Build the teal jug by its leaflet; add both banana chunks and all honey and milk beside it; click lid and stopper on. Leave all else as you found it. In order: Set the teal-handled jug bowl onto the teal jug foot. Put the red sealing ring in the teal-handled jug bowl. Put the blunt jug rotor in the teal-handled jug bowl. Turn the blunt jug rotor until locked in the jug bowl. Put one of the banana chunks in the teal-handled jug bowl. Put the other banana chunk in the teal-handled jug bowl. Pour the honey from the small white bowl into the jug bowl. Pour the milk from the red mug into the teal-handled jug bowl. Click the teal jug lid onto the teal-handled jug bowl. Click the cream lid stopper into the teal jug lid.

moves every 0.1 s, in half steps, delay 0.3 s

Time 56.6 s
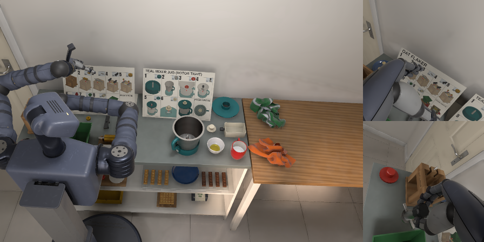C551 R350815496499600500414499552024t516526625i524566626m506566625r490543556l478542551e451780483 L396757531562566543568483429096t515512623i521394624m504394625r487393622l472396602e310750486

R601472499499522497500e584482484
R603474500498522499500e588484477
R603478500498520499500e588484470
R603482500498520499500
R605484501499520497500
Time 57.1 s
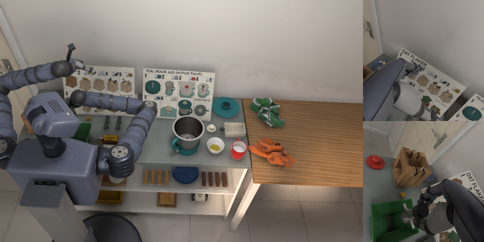C551 R374806496499600501425499566024t516526625i524566626m506566625r490543556l478542551e474776481 L396757531562566543568483429096t515512623i521394624m504394625r487393622l472396602e310750486

R605484501499520497500
R604486498498520499500
R606488499498522499500
R605488501500522500500
R603488500500520500500
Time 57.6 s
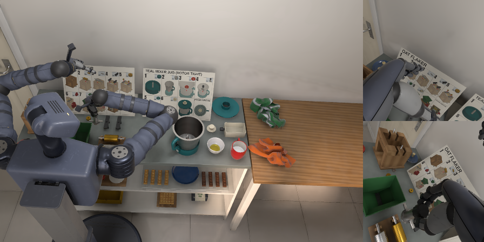C551 R403800496500600501440499580024t516526625i524566626m506566625r490543556l478542551e498773470 L396757531562566543568483429096t515512623i521394624m504394625r487393622l472396602e310750486

R603488500499520497500e567482419
R603490500499520497500e561480414
R603492500500520500500e553482408
R605494501500520500500
R605494501500522500500
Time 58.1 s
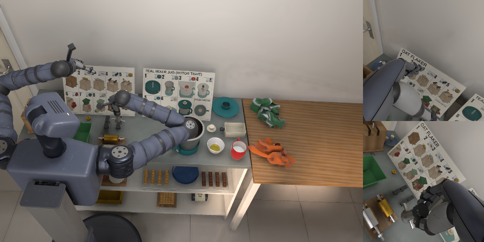C551 R435796496500600500459500591024t516526625i524566626m506566625r490543556l478542551e519770449 L396757531562566543568483429096t515512623i521394624m504394625r487393622l472396602e310750486

R603494500498522499500
R603496500498520499500
R605498501501520498500
R604500498501520498500
R604500498500522500500
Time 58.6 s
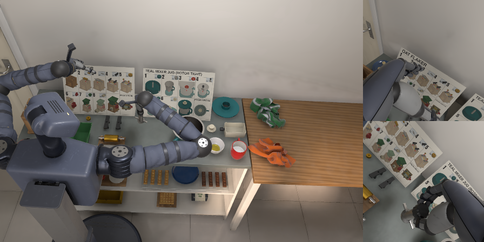C551 R464795496500600500478500598024t516526625i524566626m506566625r490543556l478542551e531765423 L396757531562566543568483429096t515512623i521394624m504394625r487393622l472396602e310750486

R605504501500522500500
R603506500501520498500
R603510500501520498500
R600516501500522500500
R589528500500520500500
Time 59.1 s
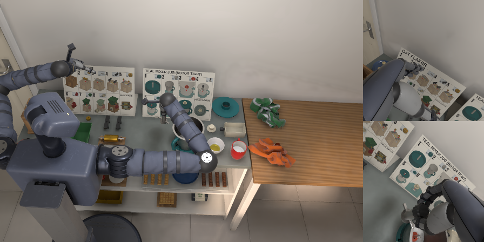C551 R494795496500600500498500600024t516526625i524566626m506566625r490543556l478542551e534760402 L396757531562566543568483429096t515512623i521394624m504394625r487393622l472396602e310750486

R576542500501516498500e499498479
R554554500501512498500e499504488
R531562500500508500500
R513562500
R503556499501502498500
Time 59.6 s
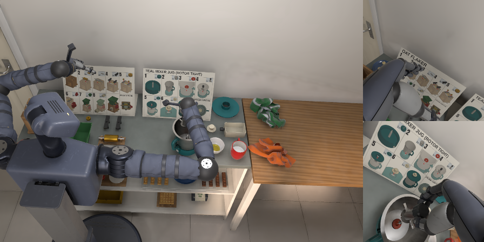C551 R518801496500600500515500599024t516526625i524566626m506566625r490543556l478542551e533757393 L396757531562566543568483429096t515512623i521394624m504394625r487393622l472396602e310750486

R498540499
R498524499
R500510500500500500500t500518495m500493498
R498504499
hold
